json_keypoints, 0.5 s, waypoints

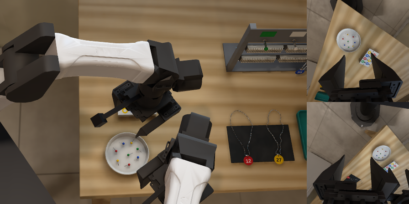R 327 -72 170, 0 -1 -100, -2 100 -1, 75. L 397 115 123, -5 3 -100, -3 100 3, 75. Camera 123 -159 1160, 31 25 -92, 79 -60 11
{"right": {"points": [327.9, -71.2, 289.8, 328.2, -119.4, 170.1, 326.5, -24.4, 169.5]}, "left": {"points": [402.6, 111.6, 242.4, 395.2, 162.1, 123.9, 398.3, 67.3, 121.3]}}

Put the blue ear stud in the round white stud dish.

{"right": {"points": [328.0, -71.1, 289.8, 328.3, -119.3, 170.0, 326.5, -24.3, 169.5]}, "left": {"points": [401.4, 113.9, 243.5, 394.1, 164.7, 125.1, 396.9, 69.8, 122.3]}}
